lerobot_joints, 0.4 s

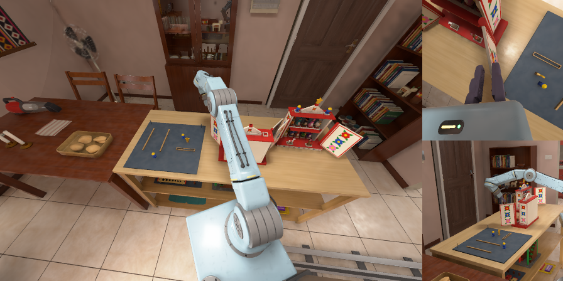R joints 5 61 3 47 -65 138 -68, 640 -70 245, -58 -14 -80, -23 97 0, 15. Torso joints 585. Base. Head -19 49. Camera 13 159 770, 62 -21 -76, -32 -95 0
{"j1.pos": 4.6, "j2.pos": 61.1, "j3.pos": 2.8, "j4.pos": 46.5, "j5.pos": -64.9, "j6.pos": 137.9, "j7.pos": -68.2, "grip.pos": 21, "t1.pos": 585.1, "forward.pos": 0.0, "left.pos": 0.0, "turn_left.pos": 0.0, "pan.pos": -18.9, "tilt.pos": 49.1}

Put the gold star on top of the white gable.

{"j1.pos": 5.6, "j2.pos": 60.3, "j3.pos": 5.3, "j4.pos": 47.4, "j5.pos": -67.0, "j6.pos": 138.4, "j7.pos": -67.6, "grip.pos": 21, "t1.pos": 586.1, "forward.pos": -0.1, "left.pos": 0.0, "turn_left.pos": 0.0, "pan.pos": -18.9, "tilt.pos": 49.1}
